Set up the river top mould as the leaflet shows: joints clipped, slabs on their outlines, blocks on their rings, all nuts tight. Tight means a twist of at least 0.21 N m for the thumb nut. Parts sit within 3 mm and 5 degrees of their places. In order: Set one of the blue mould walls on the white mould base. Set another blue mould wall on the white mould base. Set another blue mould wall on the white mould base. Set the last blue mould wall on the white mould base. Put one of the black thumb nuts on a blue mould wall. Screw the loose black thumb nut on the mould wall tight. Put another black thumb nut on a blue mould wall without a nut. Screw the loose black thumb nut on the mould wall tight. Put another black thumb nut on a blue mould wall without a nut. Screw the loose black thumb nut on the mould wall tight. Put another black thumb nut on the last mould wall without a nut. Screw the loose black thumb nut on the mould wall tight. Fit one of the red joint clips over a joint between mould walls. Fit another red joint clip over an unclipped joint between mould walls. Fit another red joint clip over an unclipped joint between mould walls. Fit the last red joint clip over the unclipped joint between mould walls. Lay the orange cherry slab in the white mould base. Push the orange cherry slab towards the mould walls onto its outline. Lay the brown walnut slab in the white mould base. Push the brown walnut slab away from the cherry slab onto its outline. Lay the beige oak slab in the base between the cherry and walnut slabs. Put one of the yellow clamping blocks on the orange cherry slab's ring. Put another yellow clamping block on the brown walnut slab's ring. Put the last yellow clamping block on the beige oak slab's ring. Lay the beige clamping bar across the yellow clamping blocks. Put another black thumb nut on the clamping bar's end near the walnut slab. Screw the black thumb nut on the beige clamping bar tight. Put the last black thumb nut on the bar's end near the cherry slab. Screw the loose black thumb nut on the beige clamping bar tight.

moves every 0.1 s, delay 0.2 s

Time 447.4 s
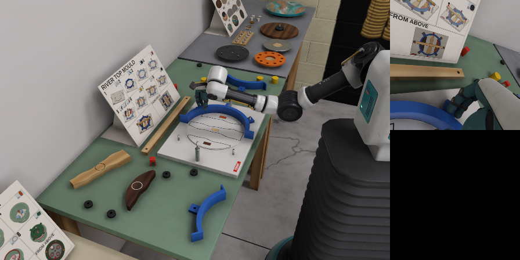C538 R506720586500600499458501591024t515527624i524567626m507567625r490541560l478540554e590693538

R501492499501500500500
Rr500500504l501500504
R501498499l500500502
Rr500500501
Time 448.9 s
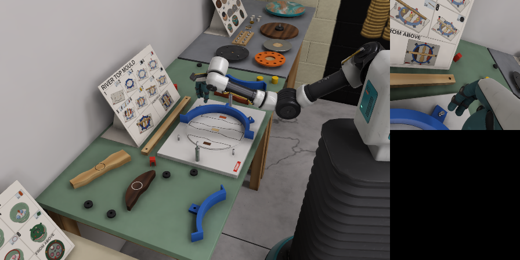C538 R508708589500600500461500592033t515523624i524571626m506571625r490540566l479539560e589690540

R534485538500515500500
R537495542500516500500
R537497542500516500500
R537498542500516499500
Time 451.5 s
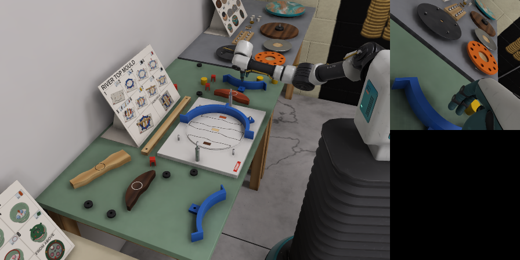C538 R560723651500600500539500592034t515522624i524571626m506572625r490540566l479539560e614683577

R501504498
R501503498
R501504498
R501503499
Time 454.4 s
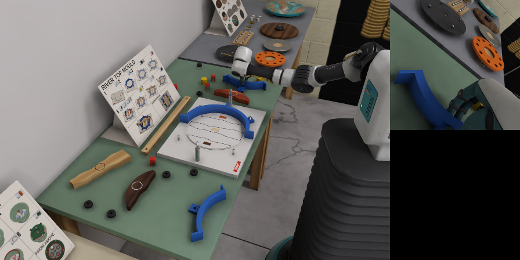C538 R560731651500600500539500592011t515532624i524559625m506559625r490540564l479539558e613685575

R501470499r500500497
R501453499t503522492m499490495r500500497l500500498
R501442499r500500497l500500498
R501439499
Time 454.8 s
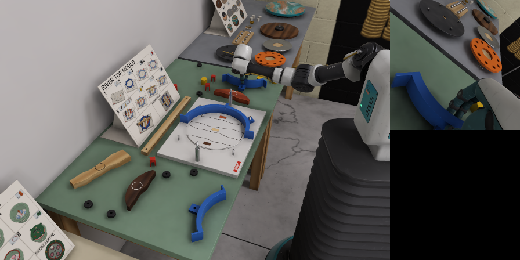C538 R560724651500600500539500592011t514533624i524559625m506560625r490540561l479540555e614683577

R502442498r500501498l500501498
R508456494500501500500
R513471491
R512486492r499501499l500501499
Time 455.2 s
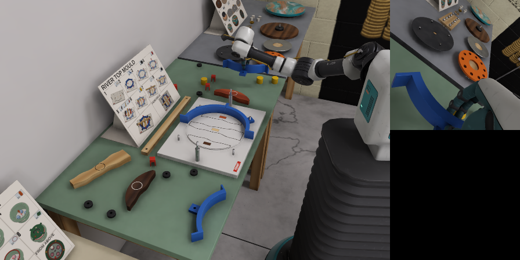C538 R560702651500600500539500592011t515533624i524559625m506560625r490540558l479540552e614677582

hold
hold
Ri497487495r500501499l500501499
hold
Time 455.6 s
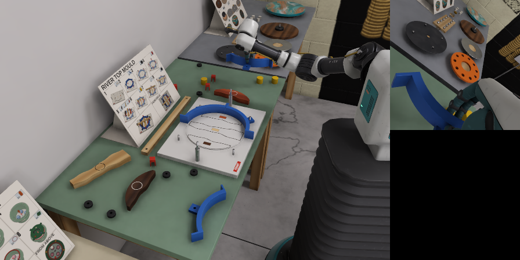C538 R564697649500600500540500592011t515533624i524559625m506560625r490541557l478541551e618676584

hold
hold
B498505505
B494513514
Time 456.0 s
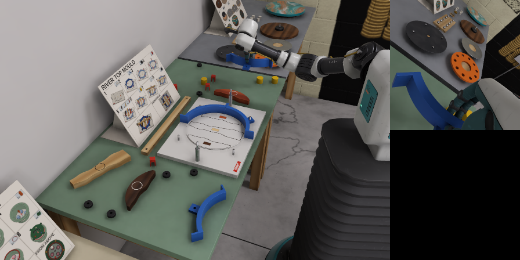C538 R563697649500600500540500592011t515533624i524559625m506559625r490542556l478542551e618676584

R502496496501499500500 B489522524
B484530533
R503495496501500500500 B479537542
R502497498 B475544550
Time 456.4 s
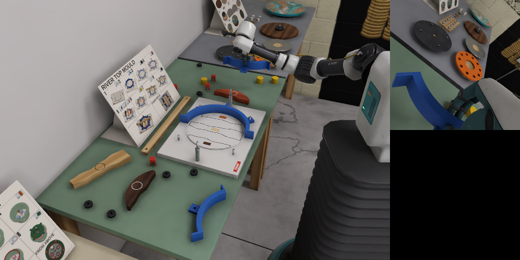C538 R556698635500600500533500594010t515533624i524559625m506559625r490542556l478542551e616676574

B473549556
B471553560
B470554562
R502498500 B469555563
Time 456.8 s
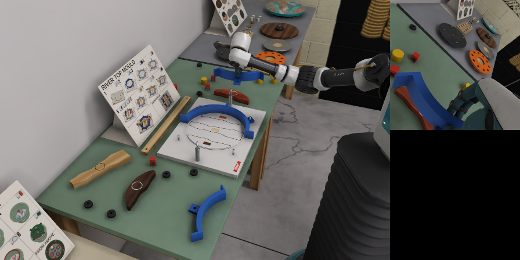C538 R542697598500600500519500598010t515533624i524559625m506559625r490542556l478542551e610676547

B470554561
B472551558
B475546553
B477541547
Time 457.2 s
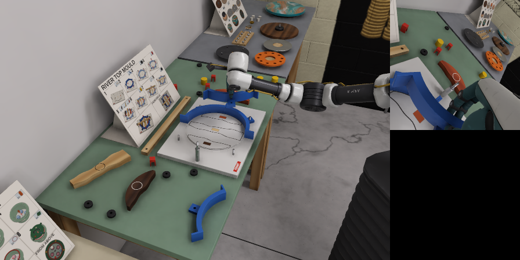C538 R534697559500600500503500600010t515533624i524559625m506559625r490542556l478542551e609676516

B481535539
B486527530
B491518520
B495509510
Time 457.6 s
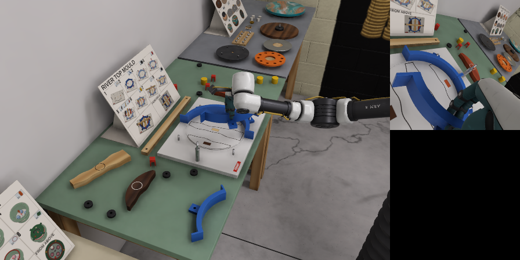C538 R532697524500600500489500599010t515533624i524559625m506559625r490542556l478542551e612676495

Rt504522492i498486495m500491496r500501500
hold
hold
hold
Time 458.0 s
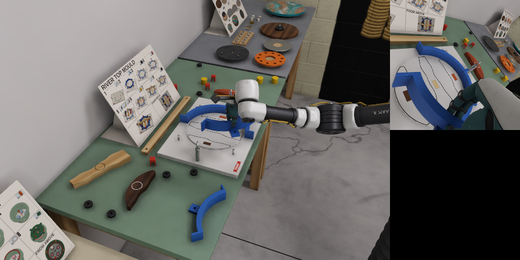C538 R532698520500600500487500599010t515533624i524558625m507560625r490542556l478542551e612676492

hold
hold
hold
hold
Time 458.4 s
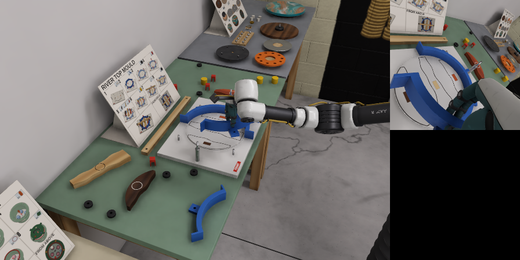C538 R532697520500600500487500599010t515533624i525558626m507560625r490543556l478542551e613676493

R502500501501493502500
R504505502502486503500
R505521501502486502500
R504536500501491501500t505522492
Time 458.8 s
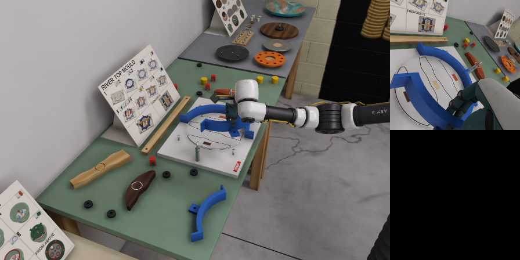C538 R532699520498600502478498598010t515533624i525558626m507560625r490543556l478542551e617676498

R502540499500496501500
R501532499
R501517499
hold
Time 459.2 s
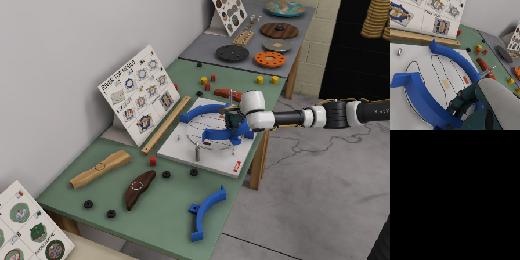C538 R533711521497600502470497595011t515533624i525558626m507560625r490543556l478542551e622680500

hold
hold
hold
hold
